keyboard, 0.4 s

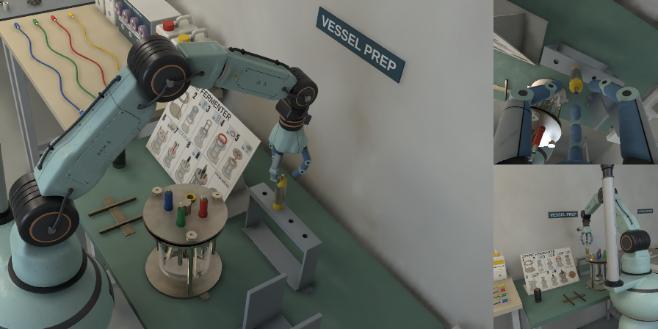R 173 965 1119, 0 100 0, 47 0 -88, 46, tips 0 -31 147, 27 16 146, -27 16 147. Base. Camera 2036, 5 65 76, 100 -8 0

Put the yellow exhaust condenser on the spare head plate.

> d1 f39 x1
